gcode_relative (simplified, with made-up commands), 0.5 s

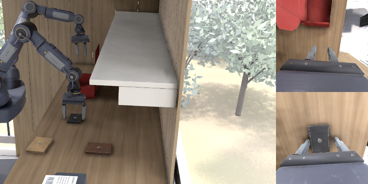R 491 -340 15, -2 -9 -100, -99 13 1, 86. L 514 270 173, 7 -25 -97, -99 13 -10, 40. Base. Camera 583 -1995 836, 13 92 -38, 99 -12 5

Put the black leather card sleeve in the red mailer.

T1 G91 G1 X0.1 Y0.5 Z0.1 A0.2 B-0.1 C0.0 S75.5
